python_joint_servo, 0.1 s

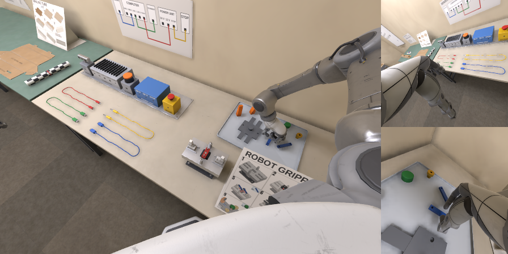R joints 68 67 -123 76 -83 67 -14, 420 -545 26, 0 0 -100, -81 -58 0, 8, tips 17 32 121, 18 67 122, 7 47 80, -11 43 71. L joints 3 76 9 144 62 -85 51, 473 398 373, 0 0 -100, -100 0 0, 104, tips 9 10 133, 25 -112 135, 6 -113 135, -11 -113 131. Torso joints 840. Base. Camera 124 -22 729, 56 -18 -81, -30 -95 0
right.servo_j([1.191, 1.170, -2.145, 1.325, -1.453, 1.175, -0.253])
right.gripper.move(0.008)
right.move_thumb(0.017, 0.032, 0.121)
right.move_index(0.018, 0.067, 0.122)
right.move_middle(0.007, 0.047, 0.080)
right.move_ring(-0.011, 0.043, 0.071)
left.servo_j([0.059, 1.334, 0.150, 2.517, 1.081, -1.486, 0.896])
left.gripper.move(0.104)
left.move_thumb(0.009, 0.010, 0.133)
left.move_index(0.025, -0.112, 0.135)
left.move_middle(0.006, -0.113, 0.135)
left.move_ring(-0.011, -0.113, 0.131)
torso.move(0.840)
base.move(0.000, 0.000, 0.000)

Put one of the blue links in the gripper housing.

right.servo_j([1.165, 1.148, -2.140, 1.295, -1.450, 1.160, -0.256])
right.gripper.move(0.012)
right.move_thumb(0.016, 0.030, 0.123)
right.move_index(0.018, 0.071, 0.124)
right.move_middle(0.007, 0.047, 0.081)
